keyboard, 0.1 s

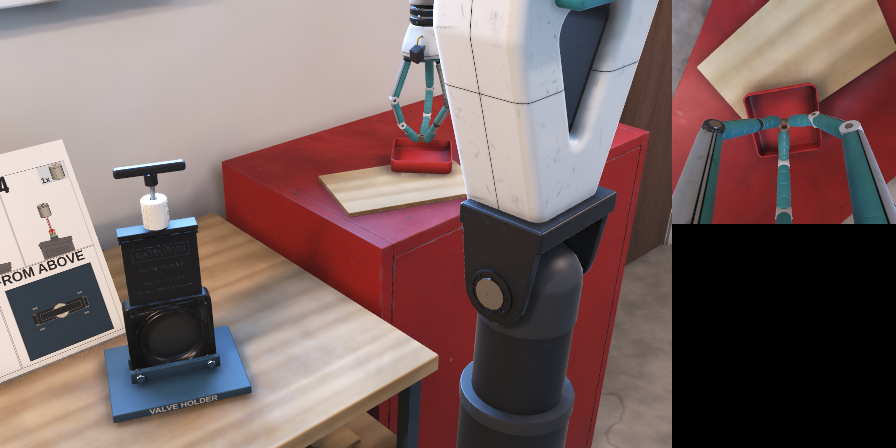R 152 524 1349, 0 100 -1, -69 1 73, 11, tips 0 -12 199, 11 7 199, -10 6 199. Camera 691, 0 46 89, 100 1 0

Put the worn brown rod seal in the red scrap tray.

> x11
